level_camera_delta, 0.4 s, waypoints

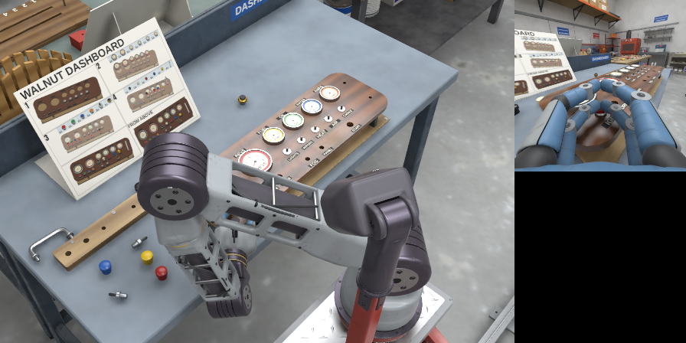R -43 1080 884, 6 -2 100, 100 0 -6, 0, tips 19 -6 146, 18 7 146, -18 6 147, -18 -7 147. Base. Camera 1184, 0 74 67, 100 0 0

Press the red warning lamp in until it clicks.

R491487497494514503510t500489500i500509500m500508499r500493499 B500500500
